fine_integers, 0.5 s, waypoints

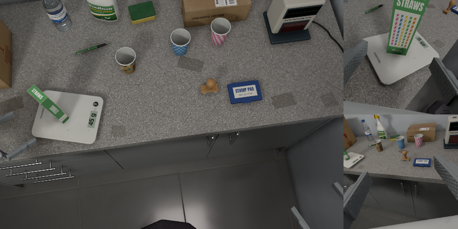R 468 -87 307, 42 87 -25, 91 -42 7, 104. L 168 677 125, 91 -14 -39, -16 -99 -1, 104. Camera 240 150 1080, 24 19 -95, 60 -80 -1
46806,-8708,30680,-17290,-11704,-14042,10400,16817,67691,12490,25490,-2195,16860,10367

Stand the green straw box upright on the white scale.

46830,-8674,30679,-17282,-11700,-14055,10400,16075,67870,13139,25471,-2202,16864,10366
